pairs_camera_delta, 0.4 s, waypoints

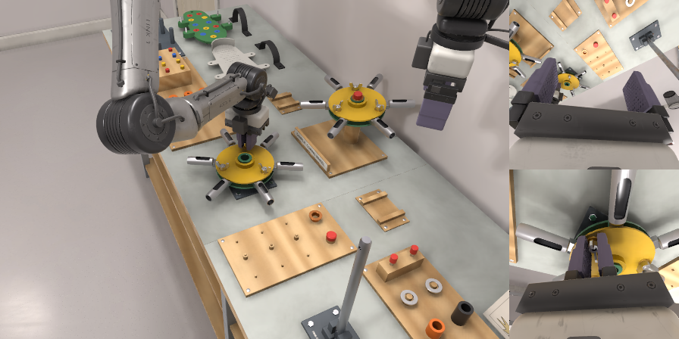R -18 -71 1091, 0 74 67, 90 29 -33, 13. L 280 -106 675, -1 73 68, -37 63 -68, 94. Base. Camera 756, 0 -73 -68

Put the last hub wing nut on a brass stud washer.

R: position x=+0 y=+1 z=+1 rotation rx=-0.1 ry=+40.8 rz=+37.3 grip=-13 | L: position x=+0 y=+0 z=+0 | base forward=+0 left=+0 turn_left=+0.0
